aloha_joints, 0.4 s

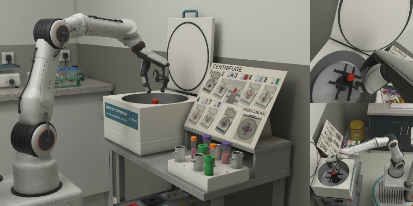R joints -23 10 84 -47 69 33, 671 174 249, 1 0 -100, 94 -34 1, 23, tips 21 35 176, 22 98 178, 9 62 104, -14 57 94, -30 56 84. Torso joints 345. Base. Camera -341 -1316 531, 55 81 -19, 83 -56 0
[-0.395, 0.183, 1.473, -0.829, 1.208, 0.571, 0.17, 0.021, 0.035, 0.176, 0.022, 0.098, 0.178, 0.009, 0.062, 0.104, -0.014, 0.057, 0.094, -0.030, 0.056, 0.084, 0.345, 0.000, 0.000, 0.000]

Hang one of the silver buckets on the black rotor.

[-0.215, 0.006, 1.677, -0.500, 0.972, 0.123, 0.18, 0.021, 0.035, 0.176, 0.022, 0.099, 0.178, 0.009, 0.062, 0.105, -0.014, 0.057, 0.094, -0.030, 0.055, 0.084, 0.345, 0.000, 0.000, 0.000]
